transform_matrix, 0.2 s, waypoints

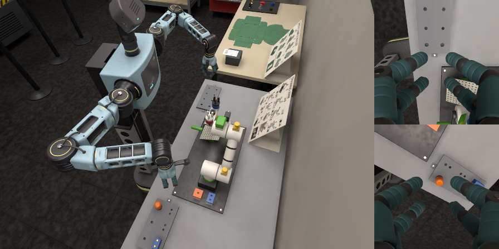R 295 -417 1064, 2 0 -100, 38 -92 0, 32, tips 18 -24 131, 19 24 131, -19 24 131, -19 -24 131. L 349 329 1014, 0 0 -100, 99 -17 0, 21, tips 18 19 131, 19 -18 131, -19 -18 131, -19 18 131. Base. Camera 486 -736 1896, -17 58 -80, 98 21 -6
right matrix: 0.924 0.381 0.015 0.295 0.381 -0.924 0.001 -0.417 0.015 0.005 -1.000 1.064; gripper: 0.032; thumb: 0.018 -0.024 0.131; index: 0.019 0.024 0.131; middle: -0.019 0.024 0.131; ring: -0.019 -0.024 0.131
left matrix: 0.165 0.986 0.004 0.349 0.986 -0.165 0.004 0.329 0.004 0.004 -1.000 1.014; gripper: 0.021; thumb: 0.018 0.019 0.131; index: 0.019 -0.018 0.131; middle: -0.019 -0.018 0.131; ring: -0.019 0.018 0.131
base: 0.000 0.000 0.000

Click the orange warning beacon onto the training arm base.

right matrix: 0.999 0.037 0.005 0.235 0.037 -0.999 0.000 -0.447 0.005 0.000 -1.000 1.032
left matrix: 0.166 0.986 -0.001 0.350 0.986 -0.166 0.003 0.330 0.003 -0.001 -1.000 1.014; gripper: 0.022; thumb: 0.018 0.018 0.131; index: 0.019 -0.019 0.131; ring: -0.019 0.017 0.131
